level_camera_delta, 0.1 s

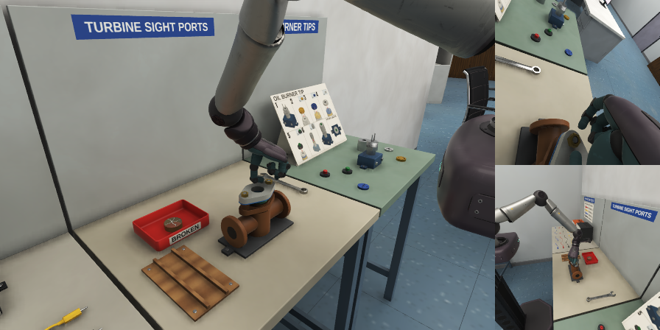R 53 366 722, 0 100 0, 95 0 31, 18, tips 14 24 108, 18 70 108, 7 44 68, -10 42 58, -22 41 52. Base. Camera 505, -1 40 92, 100 1 0

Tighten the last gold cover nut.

R500479500500500500513t501489503i498513505m500500505r500498506l501498505 B500500500
